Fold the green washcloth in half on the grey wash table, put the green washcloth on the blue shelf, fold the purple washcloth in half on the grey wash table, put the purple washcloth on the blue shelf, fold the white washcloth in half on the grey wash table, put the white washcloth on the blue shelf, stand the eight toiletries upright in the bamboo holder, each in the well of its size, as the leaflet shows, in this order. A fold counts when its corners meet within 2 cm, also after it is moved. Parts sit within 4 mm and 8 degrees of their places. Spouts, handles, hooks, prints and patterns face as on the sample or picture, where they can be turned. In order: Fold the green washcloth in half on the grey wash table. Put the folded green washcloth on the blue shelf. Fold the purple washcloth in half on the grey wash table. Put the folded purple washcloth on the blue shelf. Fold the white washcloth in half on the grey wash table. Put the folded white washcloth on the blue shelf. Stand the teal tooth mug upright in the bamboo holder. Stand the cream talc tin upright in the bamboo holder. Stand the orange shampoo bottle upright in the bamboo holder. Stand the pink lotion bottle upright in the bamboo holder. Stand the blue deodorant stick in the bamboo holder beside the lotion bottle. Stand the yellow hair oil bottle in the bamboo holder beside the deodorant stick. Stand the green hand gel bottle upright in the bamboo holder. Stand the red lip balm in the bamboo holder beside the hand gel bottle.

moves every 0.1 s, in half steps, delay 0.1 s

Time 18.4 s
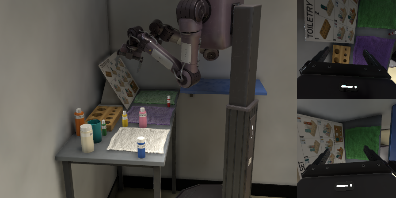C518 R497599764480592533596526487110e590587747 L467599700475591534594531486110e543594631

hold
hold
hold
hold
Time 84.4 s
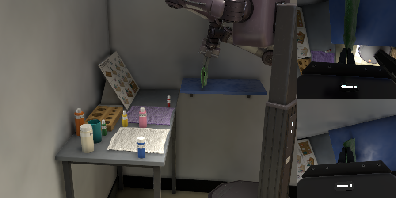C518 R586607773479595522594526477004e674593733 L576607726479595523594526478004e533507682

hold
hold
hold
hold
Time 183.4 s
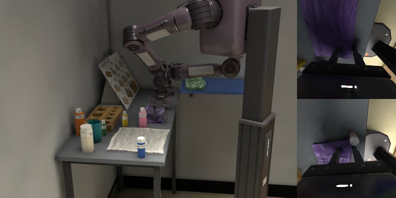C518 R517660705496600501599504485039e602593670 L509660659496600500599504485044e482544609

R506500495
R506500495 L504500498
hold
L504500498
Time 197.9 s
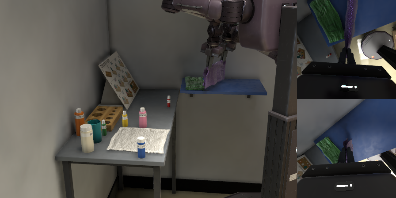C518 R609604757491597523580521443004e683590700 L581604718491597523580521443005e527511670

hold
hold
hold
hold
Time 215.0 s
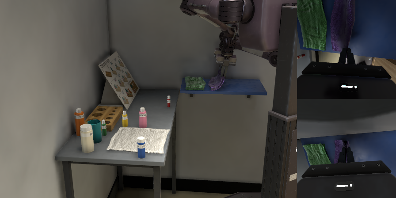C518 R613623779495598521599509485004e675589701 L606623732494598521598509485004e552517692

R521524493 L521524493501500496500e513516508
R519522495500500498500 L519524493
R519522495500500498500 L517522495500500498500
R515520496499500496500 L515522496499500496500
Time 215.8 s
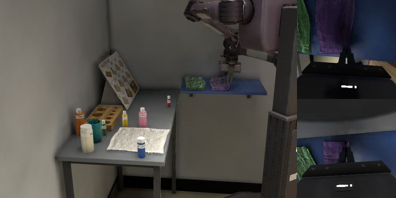C518 R621634778499598521599504485004e680592698 L615633730499598521599504485004e557525694

R511518496 L511520498
R509516495500500498500 L509518495500500498500
R507512495 L507512497
R505508497 L503506496
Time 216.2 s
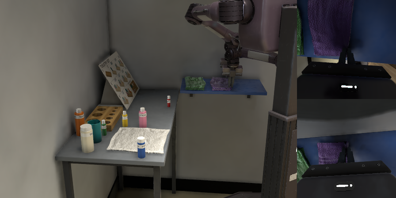C518 R624638777501598521599502485004e682592697 L617638730501598521599502485004e559529694

L501502496
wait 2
L500500498500500500503
hold
L500498498500500500513
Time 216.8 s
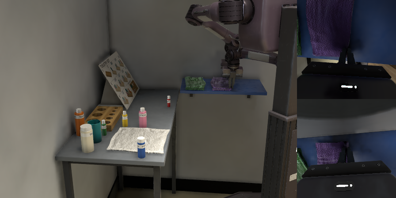C518 R624639777501598521599502485004e682592697 L618640730501598521599502485004e559530694

hold
L498498498
hold
L498498498500500500510
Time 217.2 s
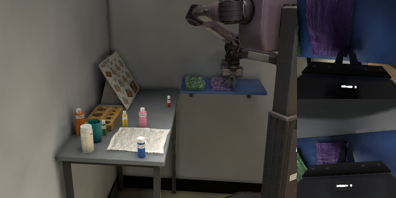C518 R624639777501598521599502485004e682592697 L618639730501598521599502485017e559529694

hold
L500498498500500500503
L498496498
L498492498
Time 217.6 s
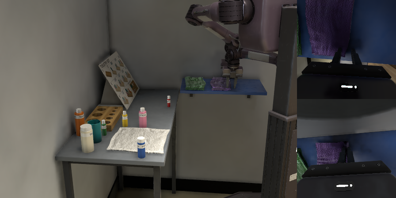C518 R624639777501598521599502485004e682592697 L617639730501598521599502485030e559529694

L494484497498500498500
L492478497496500497500
L488478498496500499500
L486480498494500499503
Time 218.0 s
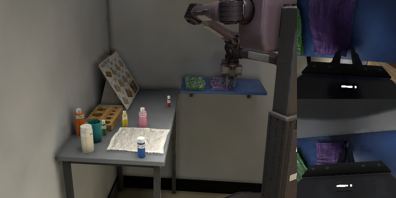C518 R624639777501598521599502485004e682592697 L616636730502598519599501485030e557527693

R500500498 L480488499494500499500
L472494500494500499500
L462496500494500501500
L453496501494500501500e479484491
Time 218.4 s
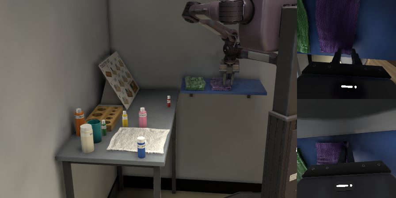C518 R624640777501598521599502485004e682592696 L612634730502599515599500485033e554526692

L447496502492500501500
L449496504492500501500
L451498504491500503500
L455498501493500503500
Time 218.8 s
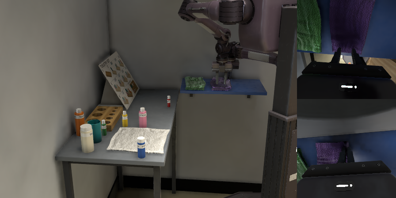C518 R624640777501598521599502485004e682592697 L601633731502600509599500485033e549523690

L467498501496500501500
L480498499
L490498498
L496500497
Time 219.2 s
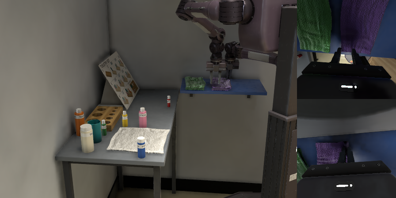C518 R624639777501598521599502485004e682592696 L594633732501600506599500485033e546522688

hold
hold
L499500506500500500497
L496504512504500501500
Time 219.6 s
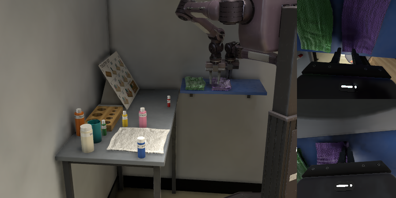C518 R624639777501598521599502485004e682592696 L593633732501600506599500485033e546522688

L493508517506500499500
L491510519506500499493
L494510515506500499500
L497510508
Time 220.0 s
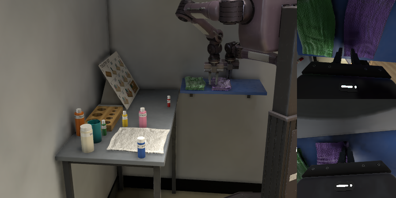C518 R624640777501598521599502485004e682592696 L592636736501600510599500485026e546524688

L499512504
L502514500
L500514498
L498510500
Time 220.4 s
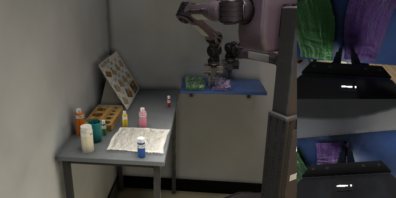C518 R624639777501598521599502485004e682592696 L592638737501599510599500485026e547525688

L498506500
L500502498
Le507496505
hold
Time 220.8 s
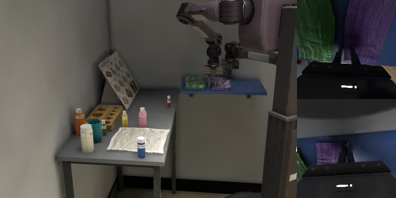C518 R624640777501598521599502485004e682592696 L591640737501599510599500485026e547526689

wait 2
L501500496500500500495
L503500496500500500491
L505498497
L504498499500500500487
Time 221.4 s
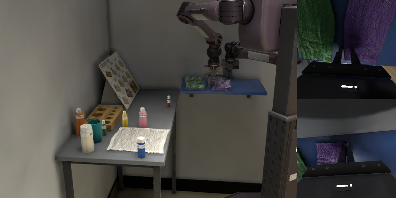C518 R624640777501598521599502485004e682592696 L592640737501599510599500485026e548526689

L502498498
L503498496500500500492
L505496497500500500493
hold
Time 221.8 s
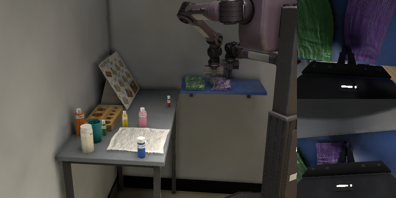C518 R624640777501598521599502485004e682592696 L592639737501599510599500485004e548526689

L502498498
hold
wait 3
L500496498
L500494498
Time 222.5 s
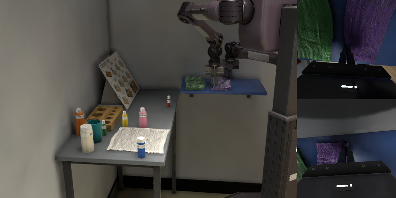C518 R624640777501598521599502485004e682592696 L593639737501599510599500485003e548526689

L499492496
L497492493
L497494493
L497496493
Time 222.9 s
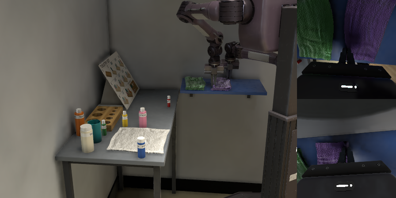C518 R624639777501598521599502485004e682592696 L592638737501599510599500485003e547525689

L497498491
L497498491
hold
hold
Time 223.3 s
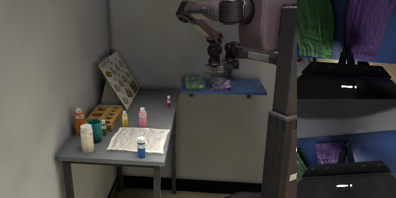C518 R624639777501598521599502485004e682592696 L592637736501599510599500485003e546524688

hold
L499500496
L499500494
L497498491
L497498491
L499500492
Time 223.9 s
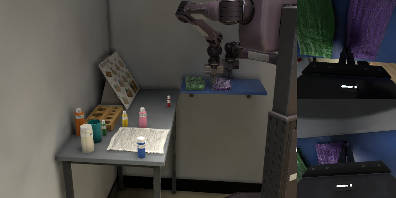C518 R624639777501598521599502485004e682592696 L591637735501599510599500485003e545524687

L499502492
L499502492
L499502494
hold
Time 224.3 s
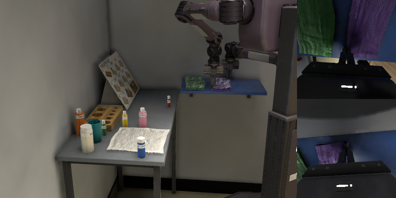C518 R624640777501598521599502485004e682592696 L591638734501599510599500485003e545525687

L499500496
hold
hold
L500498498500500500503
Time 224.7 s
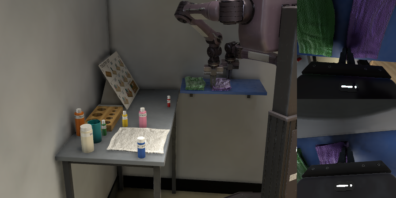C518 R624639777501598521599502485004e682592696 L591638733501599510599500485003e545525687

hold
L498500498500500500507
hold
L496502497500500500505
hold
L498500498
